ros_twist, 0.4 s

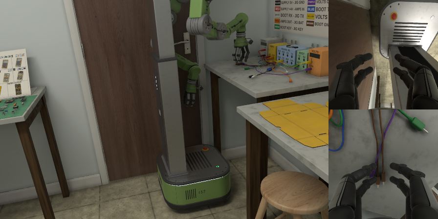R 410 75 886, 0 1 -100, -89 -45 0, 29, tips 19 -22 147, 18 23 146, -18 23 146, -18 -23 147. L 56 192 600, -25 0 -97, 0 -100 0, 50, tips 18 33 146, 18 -33 146, -18 -33 146, -18 33 146. Base. Camera -407 -1714 1305, 14 93 -35, 98 -19 -10

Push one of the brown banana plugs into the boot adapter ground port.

right_twist: {linear: {x: -0.008, y: -0.037, z: -0.025}, angular: {x: -0.02, y: 0.01, z: 0.01}}
right_gripper: {position: 0.016}
right_thumb: {thumb_x: 0.000, thumb_y: 0.022, thumb_z: -0.007}
right_index: {index_x: 0.000, index_y: -0.025, index_z: -0.008}
right_middle: {middle_x: 0.000, middle_y: -0.026, middle_z: -0.009}
right_ring: {ring_x: 0.000, ring_y: 0.029, ring_z: -0.008}
left_twist: {linear: {x: 0.001, y: 0.001, z: 0.000}, angular: {x: 0.00, y: 0.00, z: 0.00}}
left_gripper: {position: 0.050}
left_thumb: {thumb_x: 0.000, thumb_y: 0.000, thumb_z: 0.000}
left_index: {index_x: 0.000, index_y: 0.000, index_z: 0.000}
left_middle: {middle_x: 0.000, middle_y: 0.000, middle_z: 0.000}
left_ring: {ring_x: 0.000, ring_y: 0.000, ring_z: 0.000}
cmd_vel: {linear: {x: 0.000, y: 0.000}, angular: {z: 0.000}}
